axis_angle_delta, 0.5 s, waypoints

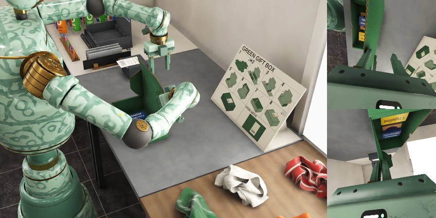R 489 -114 1006, -5 83 -56, -100 -8 -1, 6. L 512 -43 1102, 1 -1 -100, 100 -2 1, 56. Base. Camera -85 -1291 1903, 36 73 -59, 90 -44 -1

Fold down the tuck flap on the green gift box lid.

right position: 0.2 0.0 -0.4; rotation: -0.94 0.20 -0.29 0.6; gripper: 0.4
left position: -3.4 -0.1 -5.7; rotation: -0.55 0.83 -0.05 0.7; gripper: 5.6
